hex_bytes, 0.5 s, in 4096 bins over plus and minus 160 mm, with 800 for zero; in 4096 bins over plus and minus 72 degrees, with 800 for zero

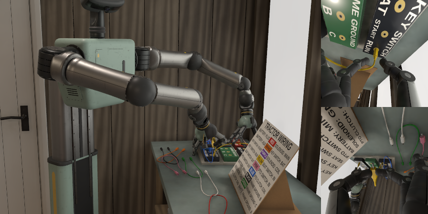R 232 457 1481, 37 77 52, -93 27 25, 5, tips 0 -14 129, 23 86 141, 0 9 131, -23 86 141. L 446 513 1691, 2 93 -37, 96 9 27, 22, tips 0 21 145, 23 -102 129, 0 -19 146, -23 -99 133. Base. Camera 606, 0 19 98, 100 -1 0

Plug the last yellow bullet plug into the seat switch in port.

800800800800800800FFF8008008008008008008008008008008008006845E94AD87579CA46D488008008008008008008008008008007EB7E2800800800
